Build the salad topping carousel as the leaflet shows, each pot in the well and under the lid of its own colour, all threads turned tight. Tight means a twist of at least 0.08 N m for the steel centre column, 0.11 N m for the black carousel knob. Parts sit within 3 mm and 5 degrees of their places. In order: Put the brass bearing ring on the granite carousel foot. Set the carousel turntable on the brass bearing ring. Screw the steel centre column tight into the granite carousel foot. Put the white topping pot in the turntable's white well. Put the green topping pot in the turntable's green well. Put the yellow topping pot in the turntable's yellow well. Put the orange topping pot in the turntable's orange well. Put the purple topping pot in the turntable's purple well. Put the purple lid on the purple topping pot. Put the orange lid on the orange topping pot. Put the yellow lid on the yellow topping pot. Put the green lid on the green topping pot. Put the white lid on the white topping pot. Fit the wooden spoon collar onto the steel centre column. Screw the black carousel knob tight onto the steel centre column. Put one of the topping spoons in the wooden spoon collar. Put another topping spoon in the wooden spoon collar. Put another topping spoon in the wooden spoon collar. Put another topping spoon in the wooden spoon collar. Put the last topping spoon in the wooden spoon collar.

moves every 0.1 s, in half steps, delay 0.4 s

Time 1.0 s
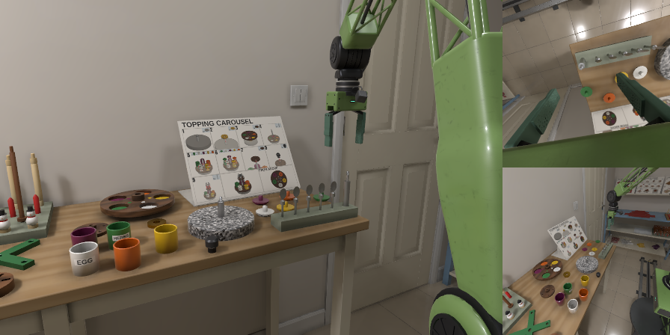C513 R567543490500600500411500455104e575417393

hold
R500496500
R500482500e500482500
R500464500e500464500
R500452500e500454497
R500450500e500456494
R500452500e500458497
R500458500e500458500
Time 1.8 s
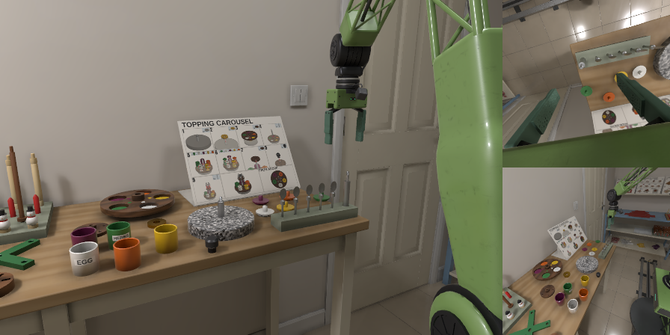C513 R567540490500600500411500455104e575416393

R500460500e500458500
R500464500e500460503
R500476500e499464507
hold
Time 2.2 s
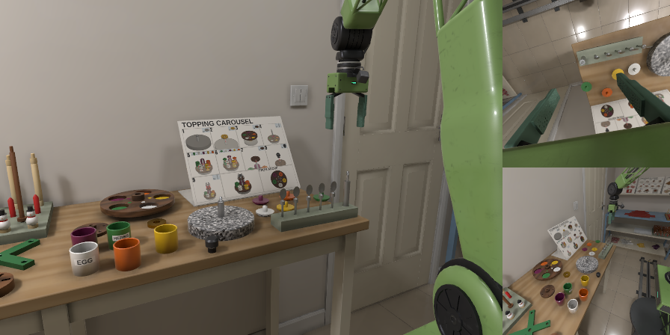C513 R567529490500600500411500455104e575406393

hold
hold
hold
hold
